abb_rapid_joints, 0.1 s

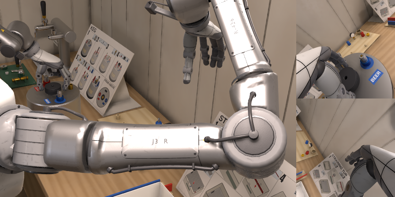R joints 62 86 -16 112 -93 99 -139, 500 -332 538, 0 0 -100, 100 0 0, 104, tips 9 -10 133, 25 112 135, 7 113 135, -11 113 131. L joints 105 75 -134 113 81 -9 22, 632 324 229, 0 1 -100, -76 65 1, 66, tips 12 -10 134, 25 -92 136, 7 -92 135, -11 -43 71. Torso joints 766. Base. Camera -367 -785 980, 73 50 -48, 58 -82 3
T_ROB_R: MoveAbsJ [62.1,85.6,-16.2,112.0,-93.1,98.8,-139.5], vmax, fine, tool0;
T_ROB_R: g_MoveTo 103.7;
T_ROB_R: Set_thumb [8.8,-10.0,133.1];
T_ROB_R: Set_index [24.9,112.2,134.9];
T_ROB_R: Set_middle [6.5,112.7,135.3];
T_ROB_R: Set_ring [-11.4,113.1,131.3];
T_ROB_L: MoveAbsJ [105.4,75.1,-133.9,113.4,80.7,-9.4,21.7], vmax, fine, tool0;
T_ROB_L: g_MoveTo 65.6;
T_ROB_L: Set_thumb [11.9,-10.1,134.1];
T_ROB_L: Set_index [25.4,-91.9,135.5];
T_ROB_L: Set_middle [6.6,-91.8,135.3];
T_ROB_L: Set_ring [-10.9,-43.2,71.3];
Set_torso [766.4];
Set_base [0.0,0.0,0.0];

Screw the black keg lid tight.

T_ROB_L: MoveAbsJ [96.2,79.3,-123.4,115.4,60.2,-16.9,44.0], vmax, fine, tool0;
T_ROB_L: g_MoveTo 65.4;
T_ROB_L: Set_thumb [11.8,-10.4,134.1];
T_ROB_L: Set_index [25.4,-92.0,135.5];
T_ROB_L: Set_middle [6.6,-91.7,135.3];
T_ROB_L: Set_ring [-10.9,-43.3,70.6];
